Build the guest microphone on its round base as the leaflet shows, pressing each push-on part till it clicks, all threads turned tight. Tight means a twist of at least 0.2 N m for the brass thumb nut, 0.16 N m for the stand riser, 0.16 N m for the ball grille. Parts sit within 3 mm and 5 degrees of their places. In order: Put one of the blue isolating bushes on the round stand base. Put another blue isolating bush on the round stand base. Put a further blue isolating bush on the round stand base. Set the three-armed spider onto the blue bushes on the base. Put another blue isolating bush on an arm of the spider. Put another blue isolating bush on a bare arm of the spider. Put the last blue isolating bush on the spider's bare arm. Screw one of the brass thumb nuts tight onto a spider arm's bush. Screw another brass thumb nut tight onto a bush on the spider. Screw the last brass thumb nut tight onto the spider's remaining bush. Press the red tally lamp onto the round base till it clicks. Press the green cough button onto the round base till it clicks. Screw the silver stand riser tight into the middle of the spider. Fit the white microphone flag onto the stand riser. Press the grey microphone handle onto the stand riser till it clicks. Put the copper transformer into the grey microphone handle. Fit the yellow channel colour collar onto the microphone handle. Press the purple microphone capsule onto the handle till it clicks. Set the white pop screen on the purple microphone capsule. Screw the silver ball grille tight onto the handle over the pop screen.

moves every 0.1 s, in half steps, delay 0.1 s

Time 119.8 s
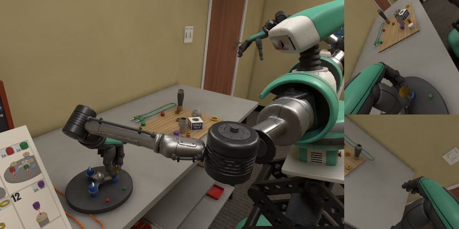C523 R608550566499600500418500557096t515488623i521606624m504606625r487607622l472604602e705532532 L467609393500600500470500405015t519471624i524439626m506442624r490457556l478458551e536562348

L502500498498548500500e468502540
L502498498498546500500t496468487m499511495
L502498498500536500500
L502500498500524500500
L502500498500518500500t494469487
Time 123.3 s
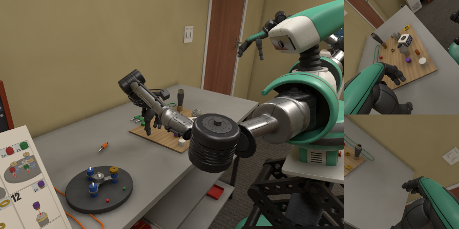C523 R608550566499600500418500557096t515488623i521606624m504606625r487607622l472604602e705532532 L492599444500600499461499408048t515484624i524422625m506422625r490460566l478461560e529562357

L550494599502476500500
L548494599502474500500
L548496599500474500500e475496548
L548496599500476500500e473494556
L550494599500476502500e474494562
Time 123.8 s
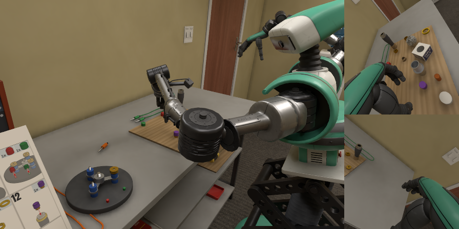C523 R608550566499600500418499557096t515488623i521606624m504606625r487607622l472604602e705532532 L505598469500600499482499402048t515484624i524422625m506422625r490460566l478461560e524563367

L550496599502474502500e474496570
L548496599502474500500e477496576
L548498599502476500500e481494581
L548496599502478500500
L548498597500478500500
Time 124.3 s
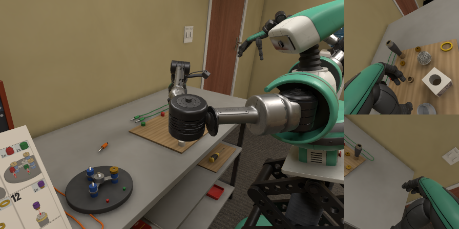C523 R608550566499600500418499557096t515488623i521606624m504606625r487607622l472604602e705532532 L518597496500600500504500400048t515484624i524422625m506422625r490460566l478461560e517562386

L548502597500478500500
L548504599500478500500
L548508599500480500500e512488603
L546512597502480502500
L546522595502482502500
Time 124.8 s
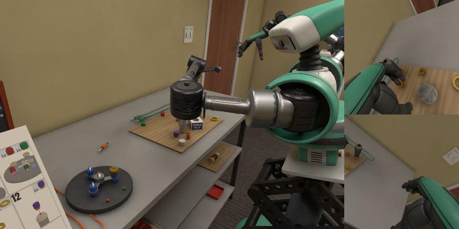C523 R608550566499600500418500557096t515488623i521606624m504606625r487607622l472604602e705532532 L531598521500600499522499403048t515484624i524422625m506422625r490460566l478461560e518560413

L541536584500484500500
L530554564500486500500
L519558541502490500500
L507550518502494500500e509518517
L500532502
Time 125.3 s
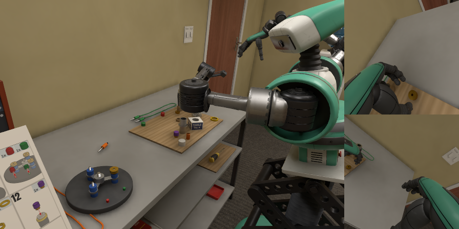C523 R608550566499600500418500557096t515488623i521606624m504606625r487607622l472604602e705532532 L539609539500600500534500406048t515484624i524422625m506422625r490460566l478461560e525563432

L498516496
hold
hold
L500500500
L500506500t500495500i499505500m500504500
L500520500
